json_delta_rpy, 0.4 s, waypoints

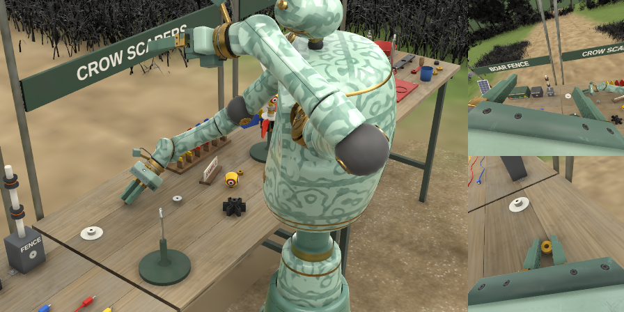R 587 -240 26, 63 51 -59, 63 -78 0, 20. L 348 257 735, 84 -45 -32, -55 -73 -42, 110. Base. Camera 197 1505 1221, 2 -86 -51, -100 -2 0

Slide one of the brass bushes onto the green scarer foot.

{"right": {"position": {"x": -62.6, "y": 74.7, "z": 105.3}, "rotation": {"roll": 0.5, "pitch": 0.0, "yaw": 10.4}, "grip": 0.00}, "left": {"position": {"x": -0.6, "y": -0.5, "z": 0.3}}}
